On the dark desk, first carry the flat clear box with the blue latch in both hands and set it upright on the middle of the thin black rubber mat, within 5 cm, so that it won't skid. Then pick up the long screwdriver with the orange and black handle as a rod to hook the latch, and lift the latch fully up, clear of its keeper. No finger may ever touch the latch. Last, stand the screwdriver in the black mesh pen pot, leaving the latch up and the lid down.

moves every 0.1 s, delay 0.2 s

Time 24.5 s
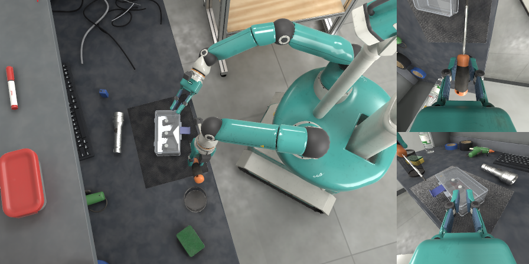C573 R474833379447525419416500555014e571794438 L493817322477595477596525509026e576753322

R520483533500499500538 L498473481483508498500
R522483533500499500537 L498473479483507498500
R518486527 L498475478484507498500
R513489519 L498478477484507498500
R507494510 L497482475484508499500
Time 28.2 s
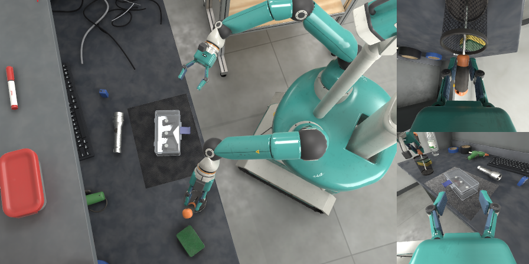C573 R487821400448526419416500554070e584779452 L490823288470571437592504461026e574754320

L501508500502500498523
hold
hold
hold
hold
hold
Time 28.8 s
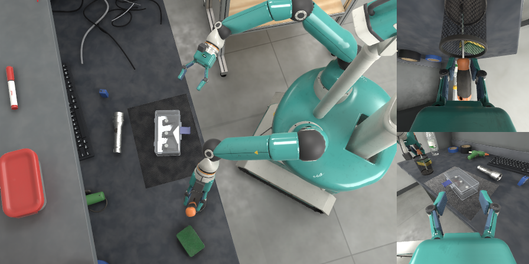C573 R487821400448526419416500554070e584779452 L490826288471573438592502461039e573755320

L500498501500500500504
L503494506
L506490513500500500506
L510485522
L513481528501500500508
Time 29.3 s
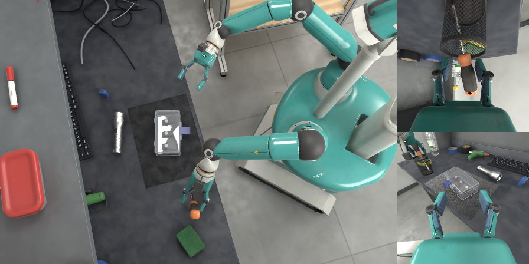C573 R487821400448526419416500554070e584779452 L491825289472573438592502461054e574754320

L514480530
L514481528500500500505
L511484523
L508488516
L504494508
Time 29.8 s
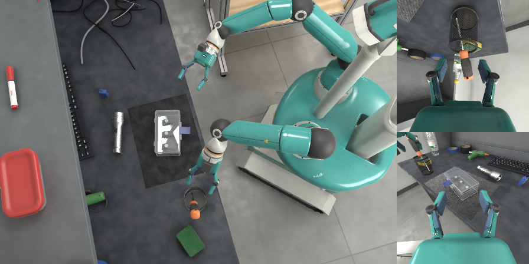C573 R487821400448526419416500554070e584779452 L497815303471573438592503461070e581752321

hold
L500499500
hold
hold
hold
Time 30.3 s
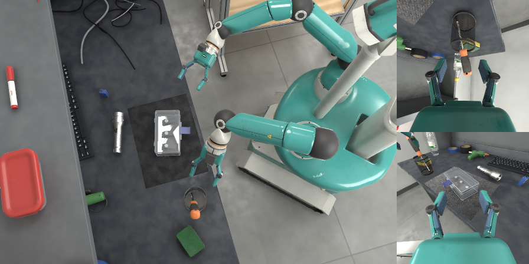C573 R487821400448526419416500554070e584779452 L499813308471573438592503461070e582752321

hold
hold
hold
hold
hold
